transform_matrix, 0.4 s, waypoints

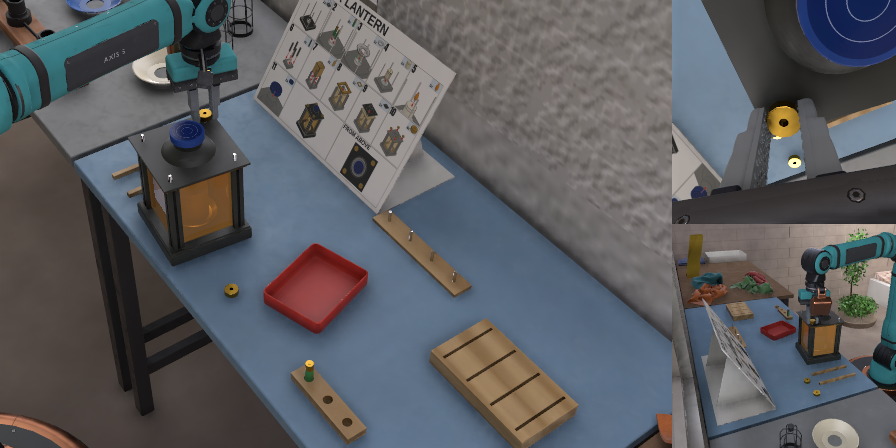R 660 -111 1019, 0 0 -100, -80 60 0, 22. Base. Camera -427 -956 2105, 63 33 -70, 50 -86 4
matrix: -0.595 -0.804 0.004 0.660 -0.804 0.595 0.004 -0.111 -0.006 -0.001 -1.000 1.019; gripper: 0.022
base: 0.000 0.000 0.000

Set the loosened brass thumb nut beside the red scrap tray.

matrix: 0.355 -0.935 -0.001 0.659 -0.935 -0.355 -0.003 -0.112 0.002 0.002 -1.000 1.021; gripper: 0.000
